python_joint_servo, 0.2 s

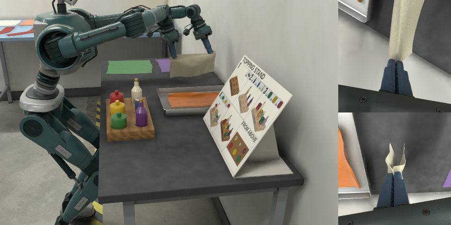R joints 109 10 -98 81 -82 78 51, 518 30 968, 24 10 -96, -34 94 2, 2. L joints 96 13 -85 43 88 -72 -133, 705 105 965, 40 -21 -89, -22 92 -32, 2. Torso joints 295. Base. Camera 375 -1685 1448, 7 91 -41, 100 -7 1
right.servo_j([1.901, 0.180, -1.707, 1.409, -1.432, 1.368, 0.884])
right.gripper.move(0.002)
left.servo_j([1.676, 0.229, -1.477, 0.749, 1.535, -1.253, -2.323])
left.gripper.move(0.002)
torso.move(0.295)
base.move(0.000, 0.000, 0.000)

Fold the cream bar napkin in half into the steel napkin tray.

right.servo_j([1.901, 0.181, -1.706, 1.411, -1.430, 1.370, 0.883])
right.gripper.move(0.003)
left.servo_j([1.676, 0.227, -1.478, 0.751, 1.532, -1.251, -2.316])
left.gripper.move(0.003)
base.move(0.004, -0.031, -0.050)
